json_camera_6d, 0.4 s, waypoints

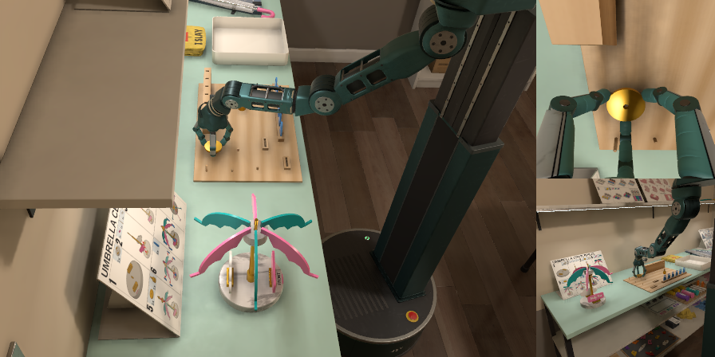R -178 -107 1678, -7 69 72, 89 36 -26, 51, tips 0 -33 152, 30 17 152, -29 17 152. Base. Camera 1183, 7 -69 -72
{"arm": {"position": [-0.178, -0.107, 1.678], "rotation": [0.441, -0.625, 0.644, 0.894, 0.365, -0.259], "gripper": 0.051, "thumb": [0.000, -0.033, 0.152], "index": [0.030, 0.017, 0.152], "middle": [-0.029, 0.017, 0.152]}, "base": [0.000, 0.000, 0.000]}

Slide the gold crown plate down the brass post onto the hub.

{"arm": {"position": [-0.175, -0.134, 1.649], "rotation": [0.441, -0.626, 0.643, 0.895, 0.364, -0.259], "gripper": 0.036, "thumb": [0.000, -0.026, 0.150], "index": [0.020, 0.011, 0.149], "middle": [-0.018, 0.011, 0.149]}, "base": [0.000, 0.000, 0.000]}
